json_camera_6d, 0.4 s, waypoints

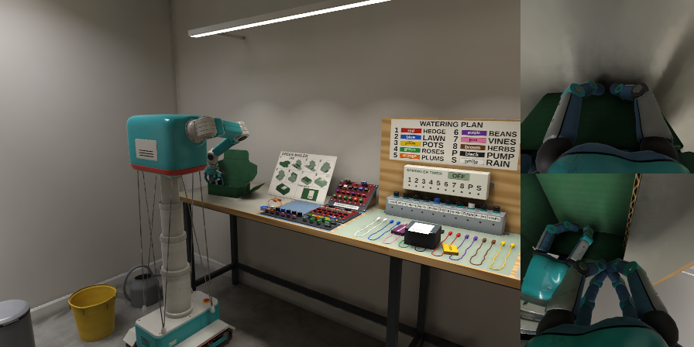R -327 52 2437, -16 79 59, -96 2 -29, 5, tips 0 -9 123, 6 0 122, 0 9 124, -9 0 124. L -292 108 2517, 12 99 13, -16 -11 98, 18, tips 0 15 122, 14 0 122, 0 -17 122, -16 0 121. Base. Camera 1454, -2 -98 -20
{"right": {"position": [-0.327, 0.052, 2.437], "rotation": [0.242, 0.609, -0.755, -0.956, 0.018, -0.291], "gripper": 0.005, "thumb": [0.000, -0.009, 0.123], "index": [0.006, 0.000, 0.122], "middle": [0.000, 0.009, 0.124], "ring": [-0.009, 0.000, 0.124]}, "left": {"position": [-0.292, 0.108, 2.517], "rotation": [-0.980, 0.136, -0.146, -0.161, -0.107, 0.981], "gripper": 0.018, "thumb": [0.000, 0.015, 0.122], "index": [0.014, 0.000, 0.122], "middle": [0.000, -0.017, 0.122], "ring": [-0.016, 0.000, 0.121]}, "base": [0.000, 0.000, 0.000]}

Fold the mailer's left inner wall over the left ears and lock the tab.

{"right": {"position": [-0.332, 0.055, 2.434], "rotation": [0.265, 0.580, -0.770, -0.952, 0.032, -0.304], "gripper": 0.000, "thumb": [0.000, -0.008, 0.123], "index": [0.036, 0.000, 0.131], "middle": [0.000, 0.005, 0.123], "ring": [-0.009, 0.000, 0.123]}, "left": {"position": [-0.290, 0.103, 2.520], "rotation": [-0.979, 0.121, -0.165, -0.179, -0.124, 0.976], "gripper": 0.045, "thumb": [0.000, 0.031, 0.123], "index": [0.030, 0.000, 0.123], "middle": [0.000, -0.033, 0.123], "ring": [-0.033, 0.000, 0.123]}, "base": [0.000, 0.000, 0.000]}
